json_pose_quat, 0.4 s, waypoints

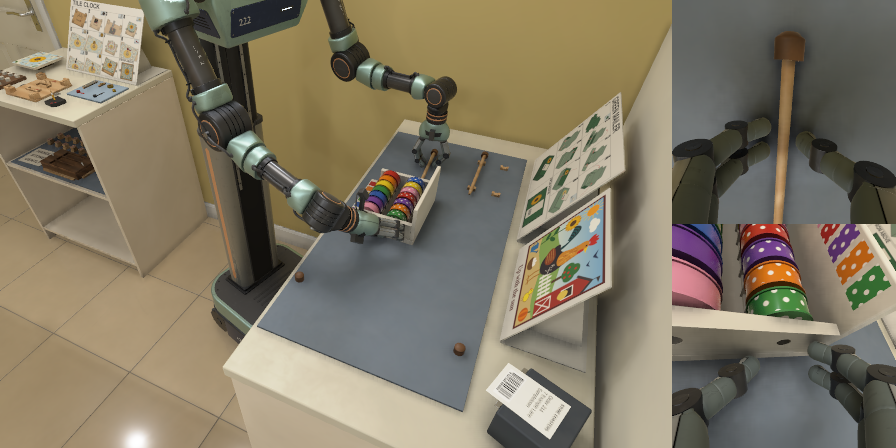R 572 -55 41, 27 74 -62, 86 10 49, 41, tips 0 -30 146, 12 28 146, -12 29 147. L 461 317 24, -1 3 -100, 95 32 0, 21, tips 0 19 145, 12 -19 146, -12 -19 146. Base. Camera 1007 -758 782, -50 57 -66, 75 66 0
{"right": {"position": [0.572, -0.055, 0.041], "rotation": [0.117, -0.523, -0.732, -0.421], "gripper": 0.041, "thumb": [0.000, -0.030, 0.146], "index": [0.012, 0.028, 0.146], "middle": [-0.012, 0.029, 0.147]}, "left": {"position": [0.461, 0.317, 0.024], "rotation": [0.012, -0.584, -0.811, -0.009], "gripper": 0.021, "thumb": [0.000, 0.019, 0.145], "index": [0.012, -0.019, 0.146], "middle": [-0.012, -0.019, 0.146]}, "base": [0.000, 0.000, 0.000]}

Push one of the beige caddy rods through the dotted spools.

{"right": {"position": [0.572, -0.055, 0.042], "gripper": 0.042}, "left": {"position": [0.461, 0.316, 0.019], "rotation": [0.013, -0.585, -0.811, -0.008], "gripper": 0.017, "thumb": [0.000, 0.015, 0.146], "index": [0.012, -0.014, 0.146], "middle": [-0.012, -0.016, 0.147]}}
